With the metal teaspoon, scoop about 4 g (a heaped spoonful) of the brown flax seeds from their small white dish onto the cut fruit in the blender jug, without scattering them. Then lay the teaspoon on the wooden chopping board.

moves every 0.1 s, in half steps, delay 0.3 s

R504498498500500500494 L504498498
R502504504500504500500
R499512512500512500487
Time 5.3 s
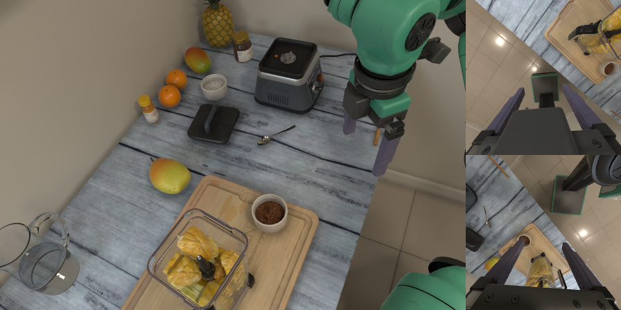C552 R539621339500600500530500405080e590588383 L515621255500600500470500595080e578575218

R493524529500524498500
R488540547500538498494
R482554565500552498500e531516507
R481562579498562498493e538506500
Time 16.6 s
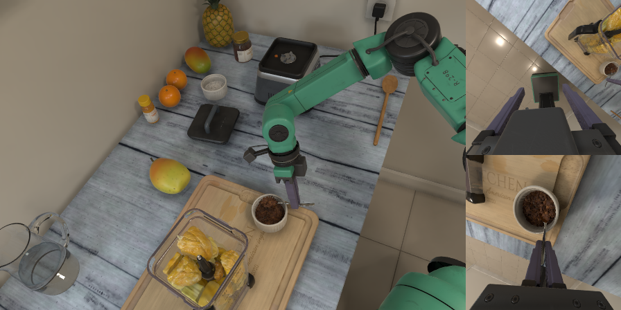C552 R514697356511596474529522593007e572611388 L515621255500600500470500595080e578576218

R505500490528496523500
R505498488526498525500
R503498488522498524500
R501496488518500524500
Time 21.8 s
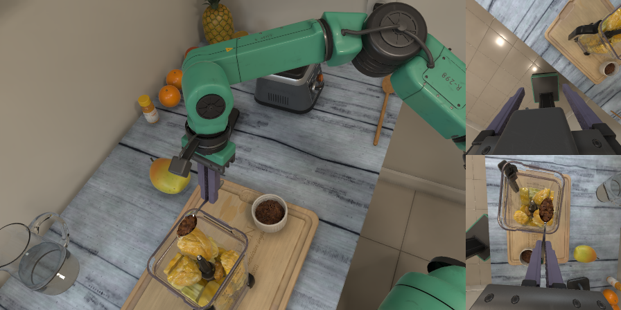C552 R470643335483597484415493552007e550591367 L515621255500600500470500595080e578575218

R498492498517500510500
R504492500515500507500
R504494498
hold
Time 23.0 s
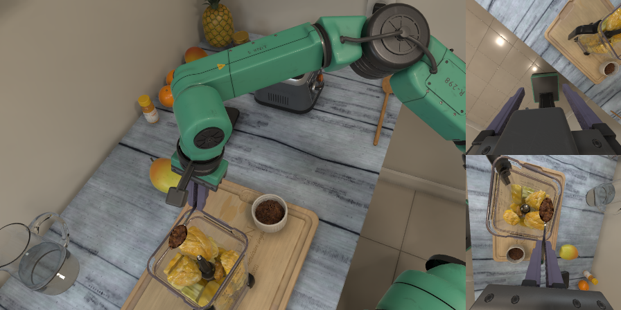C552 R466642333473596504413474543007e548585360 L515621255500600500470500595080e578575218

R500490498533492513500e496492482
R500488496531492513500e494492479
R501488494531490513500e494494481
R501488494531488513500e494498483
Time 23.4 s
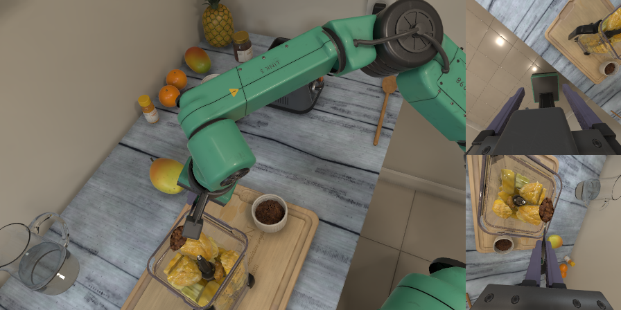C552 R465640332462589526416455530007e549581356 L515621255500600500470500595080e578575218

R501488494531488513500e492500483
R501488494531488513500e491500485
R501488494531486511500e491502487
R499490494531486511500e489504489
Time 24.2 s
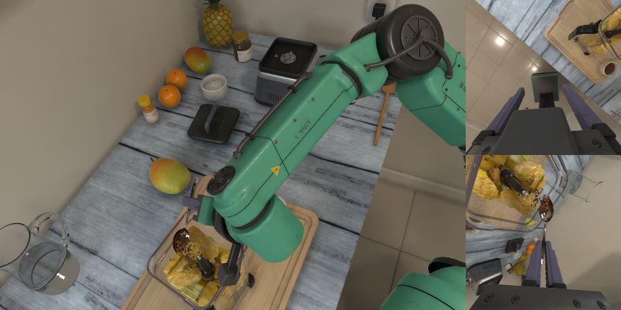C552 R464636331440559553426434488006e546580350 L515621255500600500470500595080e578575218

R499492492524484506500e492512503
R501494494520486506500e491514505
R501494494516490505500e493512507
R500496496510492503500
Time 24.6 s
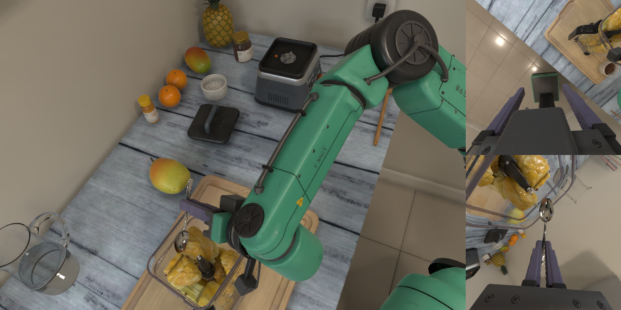C552 R463634329428542556434435463006e545582350 L515621255500600500470500595080e578575218

R500498498506496501500
hold
hold
hold
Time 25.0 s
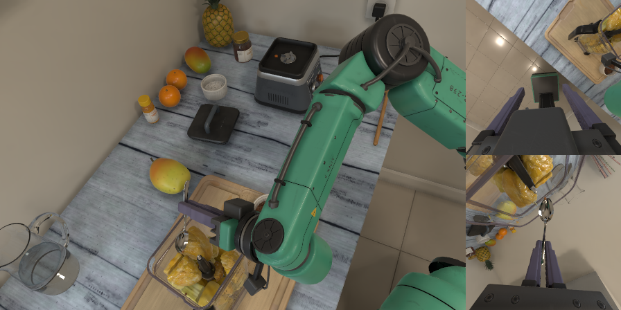C552 R462633328422533554440438450006e544584352 L515621255500600500470500595080e578575218

hold
hold
R504496498
hold
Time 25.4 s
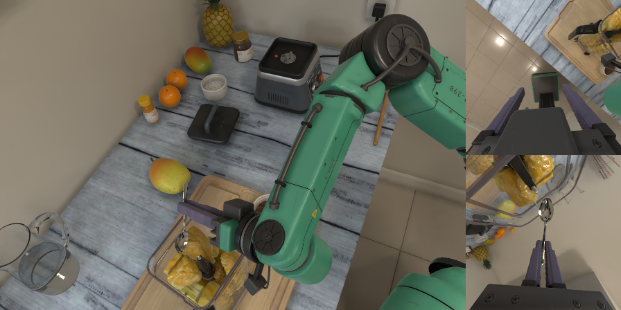C552 R462633328422532554440439449006e544584351 L515621255500600500470500595080e578575218

Re503490490
Re508480481
R506494505496500500500
R509490511492500497500
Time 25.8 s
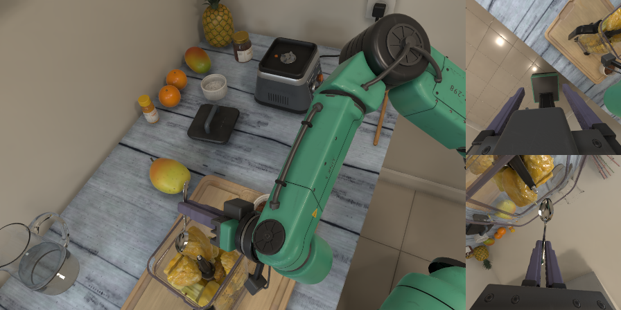C552 R462633328422532554440438449006e544584351 L515621255500600500470500595080e578575218

R515486528486502495500e517512550
R526482549479504492500e531522577
R536482568473504489500e549534597
R542490582469502485500
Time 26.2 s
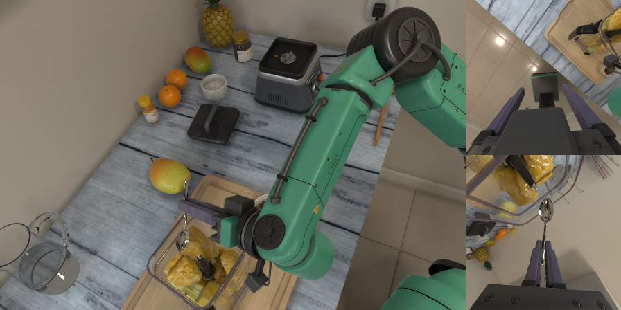C552 R463632329422535553439438451006e546581352 L515621255500600500470500595080e578575218

R546504589466502481500
R544518588466500477500
R539538580466498473500
R533558571465496467500e514658523
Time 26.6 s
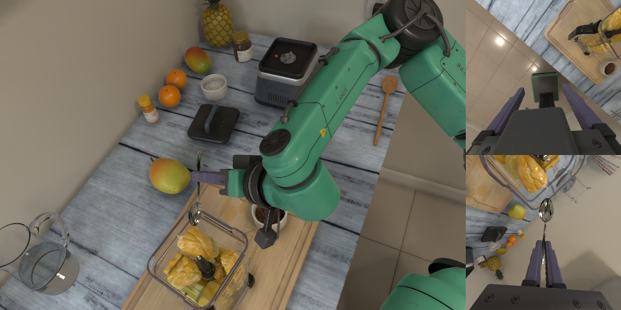C552 R470629343427551545433435465006e557590373 L515621255500600500470500595080e578575218

R527578559467494463500e508620501
R522592546470492461500e512568497
R513598527474490461500e506524499
R505602513477488464500e496494500
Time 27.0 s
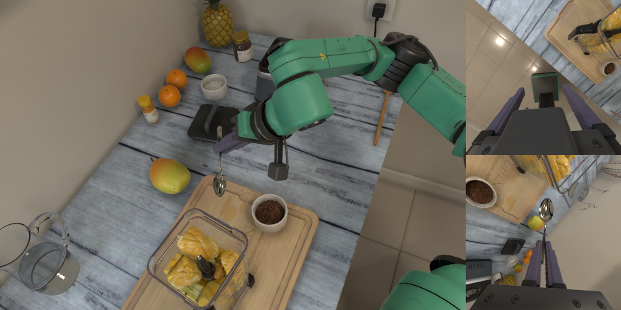C552 R478637360438575524421442480006e565622386 L515621255500600500470500595080e578576218

R498596500481488468500e486486497
R497586494485490472500e479490492
R495584491488490477500e466516481
R491588485490490479500
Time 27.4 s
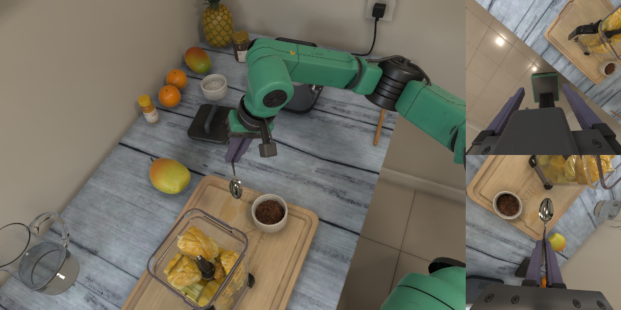C552 R480659366462593502409463483006e566631385 L515621255500600500470500595080e578576218

R490594477490490479500
R488592475494490481500
R490586475496492484500
R492570477497494488500
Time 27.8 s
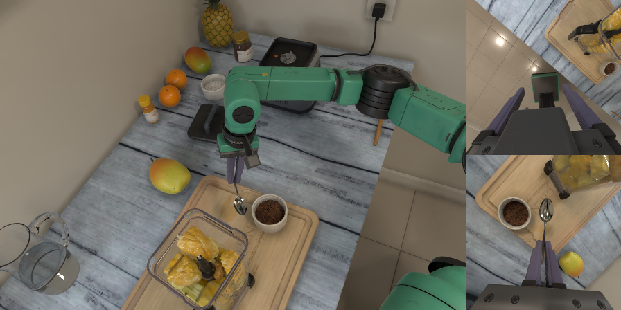C552 R478679364482598490404480479006e559634381 L515621255500600500470500595080e578576218

R496554484497494492500 L504498498
R499540490498496496500
R499528492500498496500
R501520492
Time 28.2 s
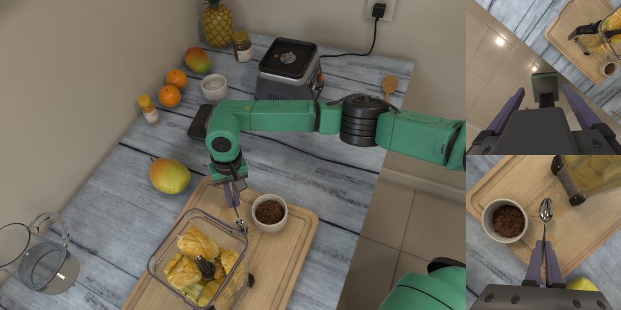C552 R475698359496599484404492473006e550642371 L515621255500600500470500595080e578575218

R501514494
R500510496498500500500
R502506498
R502504498
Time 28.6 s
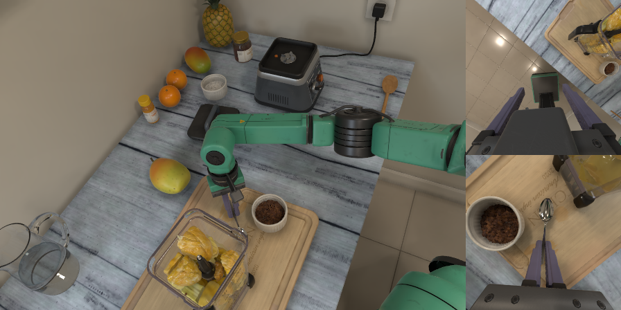C552 R474706357500599483405495471006e547644367 L515621255500600500470500595080e578575218

R502504496
R502504496500500498500
R502502498
R502500498
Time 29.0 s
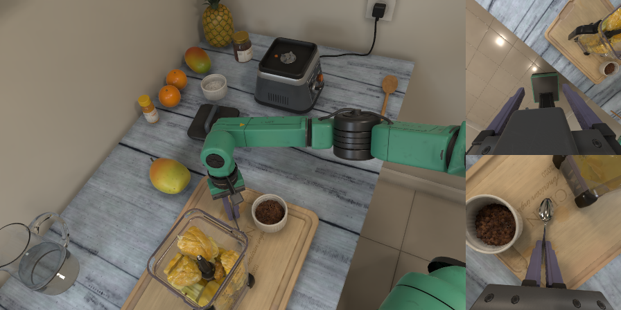C552 R474708357500598482405495471006e546645366 L515621255500600500470500595080e578575218

hold
hold
R502500500500500500513
hold
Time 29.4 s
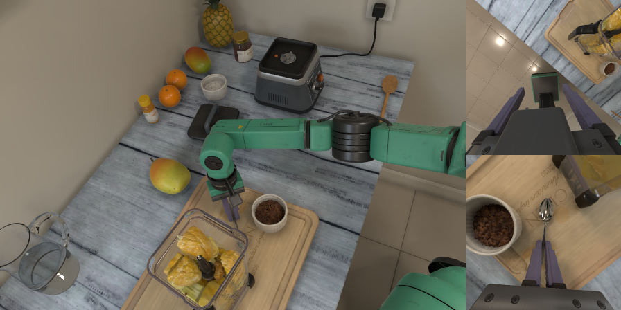C552 R473709356501598482405496471006e545645365 L515621255500600500470500595080e578575218

hold
R504498498
R504496498
R504488498
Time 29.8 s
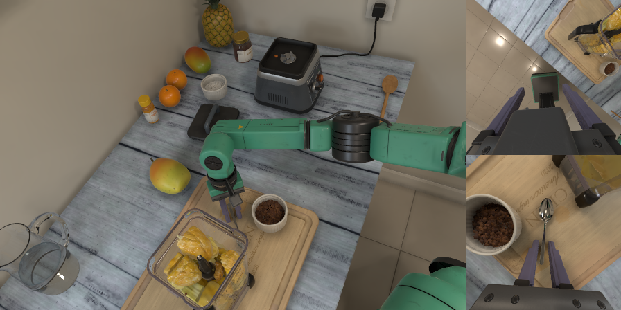C552 R473709356501598482405496471019e545645365 L515621255500600500470500595080e578575218

R502476498
R502458498
R502440498
R504426498
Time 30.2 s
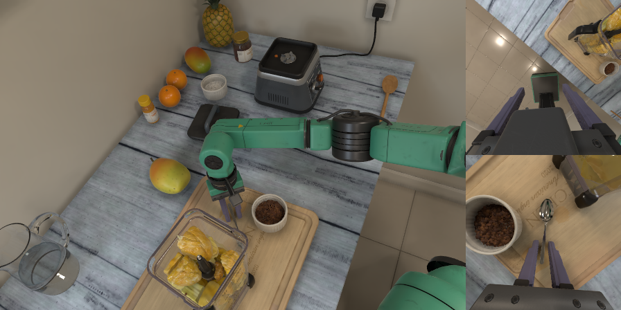C552 R474708356501598482405496471019e545645365 L515621255500600500470500595080e578576218

R504422498
R502426498
R502434498500500500540
R504448498500498500540
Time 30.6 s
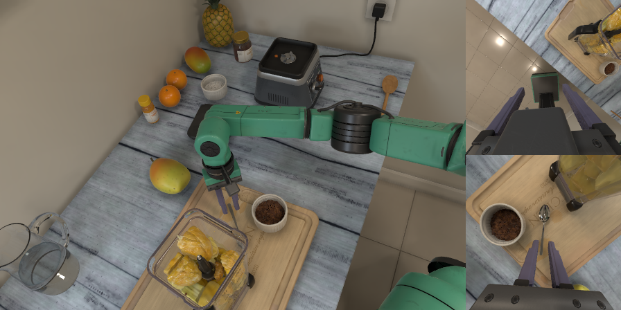C552 R473694356501598482405496471019e545641367 L515621255500600500470500595080e578575218

R504464498500498500540
R502482500500500500540
R502494500500500500521
hold
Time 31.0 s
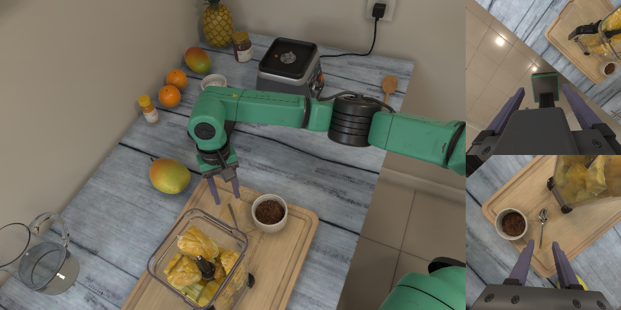C552 R474682356501598482405496470052e544636368 L515621255500600500470500595080e578575218

hold
hold
hold
R504498498
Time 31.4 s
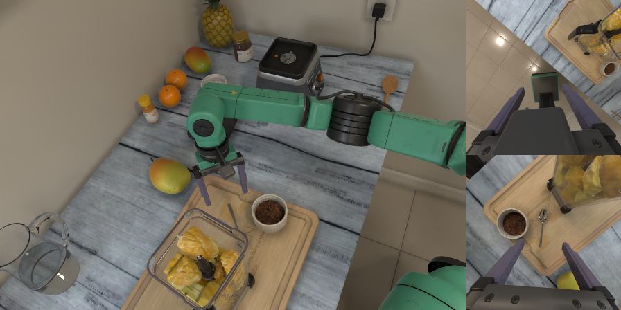C552 R473681356501598482405496470080e544635368 L515621255500600500470500595080e578575218

hold
hold
hold
hold
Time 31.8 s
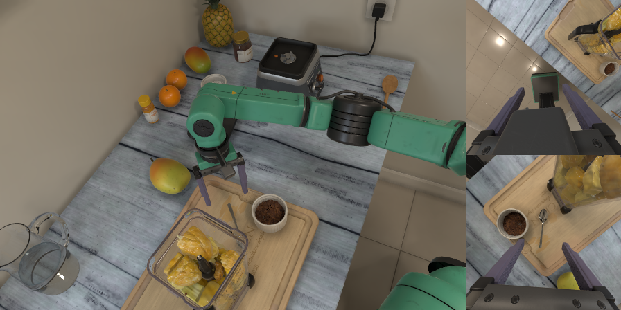C552 R473681356501598482405496470080e544635368 L515621255500600500470500595080e578575218

hold
hold
hold
hold
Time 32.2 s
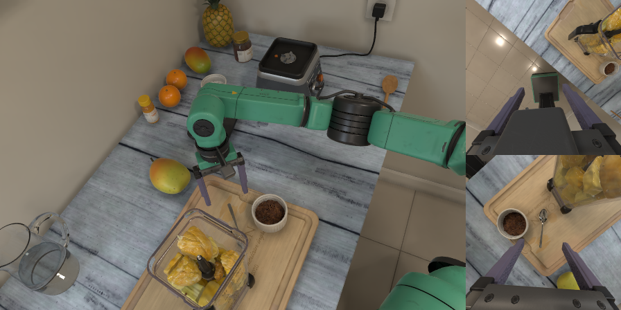C552 R473681356501598482405496470080e544635368 L515621255500600500470500595080e578575218

done
